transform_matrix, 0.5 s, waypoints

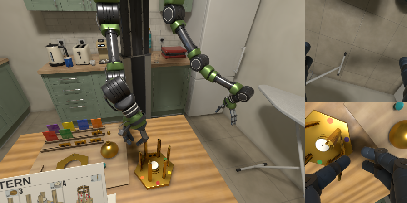R 659 -307 1023, -5 -5 -100, -75 -65 7, 16, tips 0 -17 145, 12 16 146, -12 15 147. L 568 400 838, 0 0 -100, -100 0 0, 126, tips 0 75 145, 12 -74 147, -12 -74 147. Base. Camera 1056 -428 1484, -75 38 -54, 45 89 1
right matrix: 0.654 -0.755 -0.048 0.659 -0.756 -0.652 -0.051 -0.307 0.007 0.069 -0.998 1.023; gripper: 0.016; thumb: 0.000 -0.017 0.145; index: 0.012 0.016 0.146; middle: -0.012 0.015 0.147
left matrix: -0.001 -1.000 -0.002 0.568 -1.000 0.001 0.000 0.400 0.000 0.002 -1.000 0.838; gripper: 0.126; thumb: 0.000 0.075 0.145; index: 0.012 -0.074 0.147; middle: -0.012 -0.074 0.147
base: 0.000 0.000 0.000

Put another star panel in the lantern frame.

right matrix: 0.178 -0.982 0.057 0.514 -0.983 -0.180 -0.031 -0.475 0.041 -0.051 -0.998 0.993
left matrix: -0.001 -1.000 -0.001 0.568 -1.000 0.001 0.002 0.399 -0.002 0.001 -1.000 0.839
